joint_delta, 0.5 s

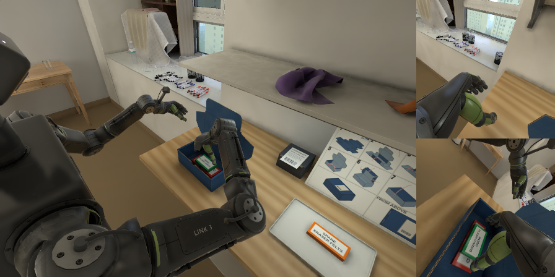R joints 66 16 -64 78 79 -69 -35, 523 41 952, 9 -1 -100, 7 100 -1, 96, tips 15 -11 123, 21 105 124, 4 105 125, -13 105 121, -28 104 103. L joints 29 35 -15 101 20 -67 86, 623 300 998, 56 -47 -69, -65 -76 0, 60, tips 15 -9 124, 21 -84 126, 4 -84 125, -13 -85 121, -28 -87 109. Torso joints 457. Base. Camera 102 -405 1518, 55 56 -61, 72 -70 1

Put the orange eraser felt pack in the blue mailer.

R470691554702482478647472t499518501i500483501m500485500r500485500l500488506 L500500500500501501500499t500500500i500500500m500500500r500500500l500501500 B500500500
